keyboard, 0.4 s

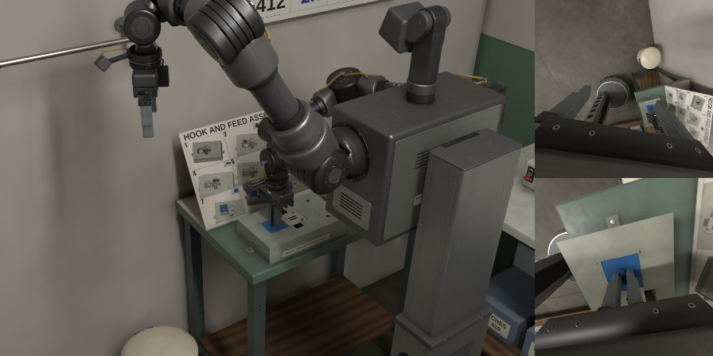R 42 1103 1595, 0 100 0, -57 0 82, 11. L -236 622 1268, 0 100 0, -9 0 100, 110. Base. Camera 1169, 1 52 86, 100 -2 0

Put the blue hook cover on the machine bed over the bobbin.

R> d1 r4 z7
